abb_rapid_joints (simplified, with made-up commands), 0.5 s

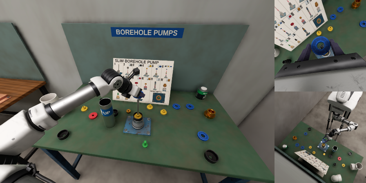R joints -84 99 73 125 82 54 -12, 724 46 298, 60 -38 -70, -54 -84 -1, 63. Torso joints 689. Base. Head 5 36. Camera 257 8 649, 81 7 -59, 9 -100 0
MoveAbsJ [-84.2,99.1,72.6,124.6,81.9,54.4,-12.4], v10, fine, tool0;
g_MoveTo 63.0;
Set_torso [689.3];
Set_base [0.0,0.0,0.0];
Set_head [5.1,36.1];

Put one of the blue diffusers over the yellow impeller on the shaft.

MoveAbsJ [-84.6,96.0,79.3,127.1,89.0,50.5,-13.8], v150, fine, tool0;
g_MoveTo 54.2;
Set_base [-0.2,0.1,0.0];
